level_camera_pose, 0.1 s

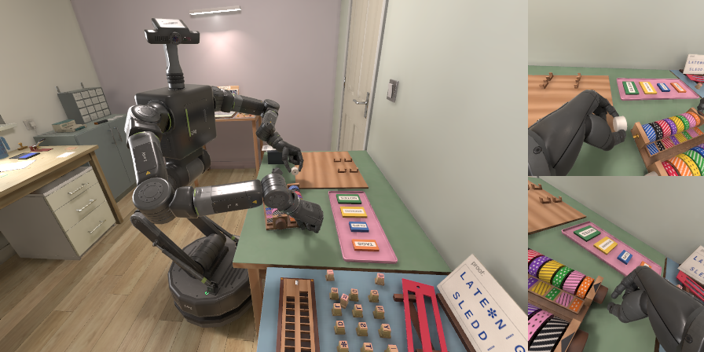R 107 508 606, -2 97 26, 100 0 7, 1, tips 15 35 124, 16 59 125, 7 44 75, -10 40 66, -22 39 59. L 102 453 918, 5 74 -67, -100 1 -6, 13, tips 15 -28 124, 15 -68 125, 7 -45 63, -10 -43 56, -22 -41 51. Base. Camera 547, -3 46 89, 100 6 0
R527627402498597526600500507001t500500500i500500500m500500500r500500500l500500500 L525613479505574433400501494013t500500500i500500500m500500500r500500500l500500500 B500500500

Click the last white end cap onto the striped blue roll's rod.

L522621478505567426400500493000t501488497i502513497l501500500
